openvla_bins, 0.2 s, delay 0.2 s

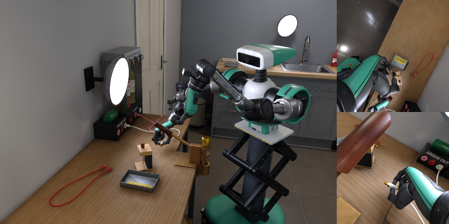R -36 177 1415, -3 100 5, -100 -3 2, 0, tips 18 35 106, 18 57 107, 7 44 64, -10 41 57, -22 41 52. L 5 8 1041, -77 35 54, -28 -94 22, 12, tips 18 -28 107, 17 -66 107, 6 -43 74, -10 -40 66, -21 -39 60. Base. Camera 720, 2 -93 -37

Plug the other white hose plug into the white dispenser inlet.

111 110 152 128 164 143 0 129 133 124 129 124 124 128 128 128 128 128 128 128 128 128 128 128 128 128 128 128 33 128 128 128 128 128 128 128 128 128 128 128 128 128 128 128 128 128 128
